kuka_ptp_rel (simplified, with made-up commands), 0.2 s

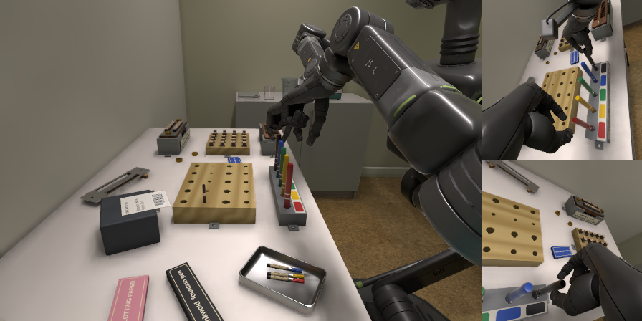R joints 131 38 -111 135 76 -93 126, 412 -161 145, 1 1 -100, 85 -53 0, 9, tips 15 30 124, 15 64 125, 6 44 74, -10 40 66, -22 39 60. L joints 97 45 -59 128 89 -82 29, 388 79 223, 0 0 -100, -58 81 0, 6, tips 15 -32 125, 15 -61 125, 7 -44 75, -9 -41 66, -21 -39 60. Torso joints 180. Base. Camera 522 641 402, 1 -92 -39, -100 -1 1

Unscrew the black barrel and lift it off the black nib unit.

R: PTP_REL {A1 1.34, A2 -7.78, A3 -2.76, A4 -8.37, A5 12.98, A6 -4.61, A7 19.29}
R: GRIP(9.0)
L: PTP_REL {A1 -0.08, A2 0.05, A3 -0.03, A4 0.08, A5 -0.05, A6 0.05, A7 0.01}
